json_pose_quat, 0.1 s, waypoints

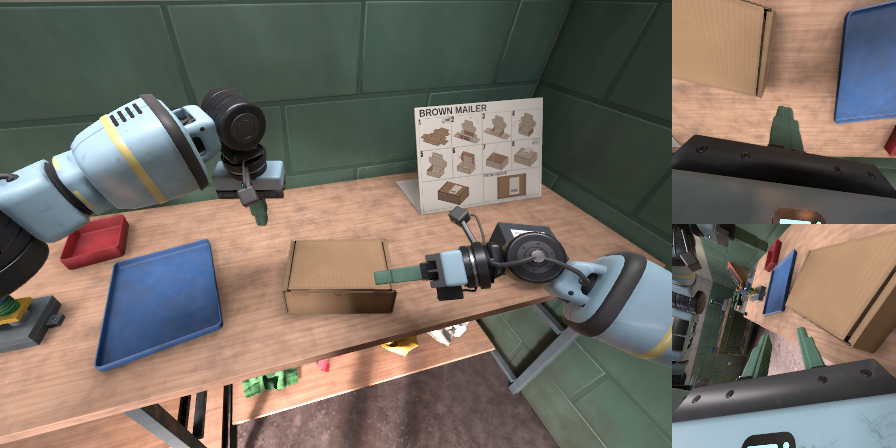R 478 -82 153, 14 92 -37, 60 -37 -70, 36. L 610 147 173, 14 0 -99, -2 100 0, 0. Base. Head 0 40. Camera 172 0 526, 77 0 -64, 0 -100 0
{"right": {"position": [0.478, -0.082, 0.153], "rotation": [0.511, -0.795, -0.228, -0.235], "gripper": 0.036}, "left": {"position": [0.610, 0.147, 0.173], "rotation": [0.072, -0.009, 0.997, 0.002], "gripper": 0.000}, "base": [0.000, 0.000, 0.000], "head": [0.001, 0.699]}

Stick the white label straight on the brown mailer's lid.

{"right": {"position": [0.503, -0.151, 0.150], "rotation": [0.575, -0.773, -0.010, -0.267]}, "left": {"position": [0.609, 0.147, 0.173], "rotation": [0.076, -0.009, 0.997, 0.002]}, "head": [0.016, 0.698]}
